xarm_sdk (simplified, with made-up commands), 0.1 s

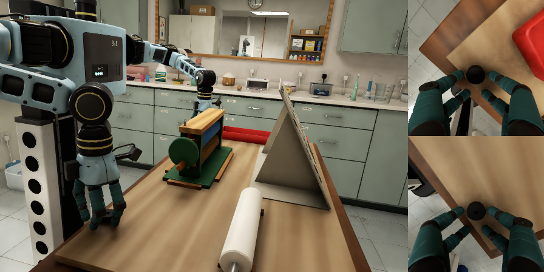R 360 -384 31, 1 0 -100, 87 -49 0, 39, tips 18 -28 131, 19 27 131, -19 17 128, -19 -18 128. L 349 350 30, 0 0 -100, 77 -64 0, 40, tips 19 28 131, 19 -28 132, -19 -17 129, -19 17 129. Base. Camera 666 -779 340, -25 93 -28, 96 28 6
right.set_servo_cartesian([360.2, -383.7, 30.5, 179.7, -0.1, 60.5])
right.set_gripper_position(296)
right.move_thumb(18.4, -27.9, 131.2)
right.move_index(18.6, 27.2, 131.0)
right.move_middle(-18.6, 17.5, 128.4)
right.move_ring(-18.6, -17.7, 128.5)
left.set_servo_cartesian([348.7, 350.1, 30.4, -179.9, 0.0, 50.6])
left.set_gripper_position(305)
left.move_thumb(18.5, 27.8, 131.2)
left.move_index(18.6, -28.5, 131.5)
left.move_middle(-18.6, -17.3, 128.8)
left.move_ring(-18.6, 17.2, 128.6)
base.move(0.0, 0.0, 0.0)

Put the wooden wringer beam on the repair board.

right.set_servo_cartesian([360.3, -383.7, 30.7, 179.7, -0.1, 60.5])
right.set_gripper_position(307)
right.move_thumb(18.4, -28.6, 131.2)
right.move_index(18.6, 27.6, 130.9)
right.move_middle(-18.6, 26.4, 130.5)
right.move_ring(-18.6, -26.7, 130.5)
left.set_servo_cartesian([348.7, 350.1, 30.5, -179.9, 0.0, 50.6])
left.set_gripper_position(323)
left.move_thumb(18.5, 29.1, 130.6)
left.move_index(18.6, -28.5, 130.5)
left.move_middle(-18.6, -27.3, 130.8)
left.move_ring(-18.6, 27.2, 130.6)
